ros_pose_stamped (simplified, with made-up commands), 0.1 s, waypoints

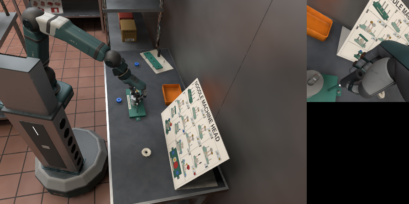R 8 -534 145, 0 0 -100, -13 -99 0, 12, tips 16 31 124, 24 59 125, 6 58 125. Base. Camera -693 -677 883, 68 6 -73, 16 -98 7
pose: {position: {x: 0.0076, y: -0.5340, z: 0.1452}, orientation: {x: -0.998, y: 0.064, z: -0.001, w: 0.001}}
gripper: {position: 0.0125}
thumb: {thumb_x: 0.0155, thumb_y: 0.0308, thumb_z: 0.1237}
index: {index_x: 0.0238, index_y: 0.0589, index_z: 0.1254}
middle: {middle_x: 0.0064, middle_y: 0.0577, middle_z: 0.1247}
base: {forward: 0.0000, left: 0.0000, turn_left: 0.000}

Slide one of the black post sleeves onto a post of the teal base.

pose: {position: {x: 0.0068, y: -0.5339, z: 0.1431}, orientation: {x: -0.998, y: 0.062, z: 0.002, w: 0.000}}
gripper: {position: 0.0000}
thumb: {thumb_x: 0.0164, thumb_y: 0.0393, thumb_z: 0.1214}
index: {index_x: 0.0232, index_y: 0.0546, index_z: 0.1236}
middle: {middle_x: 0.0062, middle_y: 0.0548, middle_z: 0.1232}
